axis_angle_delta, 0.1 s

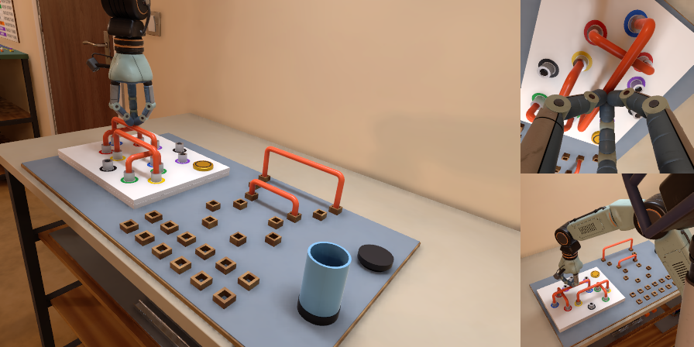R 482 228 113, 2 0 -100, 100 1 2, 0, tips 0 -9 145, 6 5 144, -6 3 143. Base. Camera 51 -501 362, 72 57 -40, 65 -75 9

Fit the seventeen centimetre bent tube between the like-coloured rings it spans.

position: 0.4 -2.5 1.2; rotation: 0.20 0.98 -0.06 0.2; gripper: 2.9; thumb: 0.0 -1.5 0.2; index: 1.4 0.7 0.3; middle: -1.4 0.8 0.3
base: 0.0 0.0 0.0
